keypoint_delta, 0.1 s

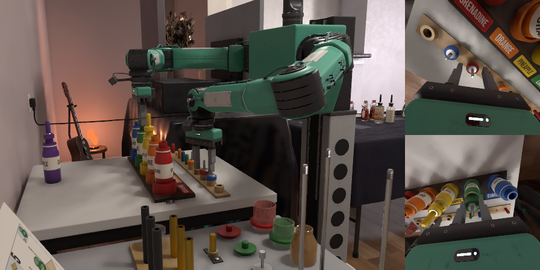R -209 199 1242, 0 100 1, -34 0 94, 30. L 0 318 1088, 0 100 1, -76 0 65, 48. Base. Camera 368, 0 20 98, 100 1 0

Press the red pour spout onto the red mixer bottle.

R500513500490499529511499472 L501513500499499501499500501 B500500500
